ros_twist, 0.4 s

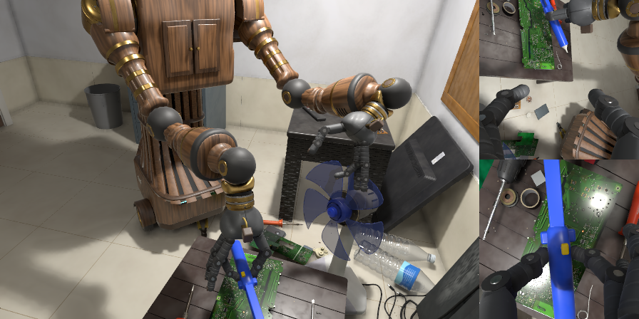R 736 -153 132, 38 -12 -92, -32 -95 -1, 18, tips 0 -18 144, 23 78 145, 0 18 146, -23 77 145. L 663 122 294, -4 -77 -63, -69 -43 58, 69, tips 0 44 145, 23 -103 129, 0 -43 147, -23 -103 129. Camera 1121 -414 685, -73 45 -51, 51 86 3

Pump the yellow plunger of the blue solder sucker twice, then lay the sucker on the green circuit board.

right_twist: {linear: {x: -0.026, y: 0.005, z: -0.028}, angular: {x: 0.00, y: 0.18, z: -0.70}}
right_gripper: {position: 0.003}
right_thumb: {thumb_x: 0.000, thumb_y: 0.000, thumb_z: 0.000}
right_index: {index_x: 0.000, index_y: 0.000, index_z: 0.000}
right_middle: {middle_x: 0.000, middle_y: 0.000, middle_z: 0.000}
right_ring: {ring_x: 0.000, ring_y: 0.000, ring_z: 0.000}
left_twist: {linear: {x: 0.000, y: 0.000, z: 0.000}, angular: {x: 0.00, y: 0.00, z: 0.00}}
left_gripper: {position: 0.070}
left_thumb: {thumb_x: 0.000, thumb_y: 0.000, thumb_z: 0.000}
left_index: {index_x: 0.000, index_y: 0.000, index_z: 0.000}
left_middle: {middle_x: 0.000, middle_y: 0.000, middle_z: 0.000}
left_ring: {ring_x: 0.000, ring_y: 0.000, ring_z: 0.000}
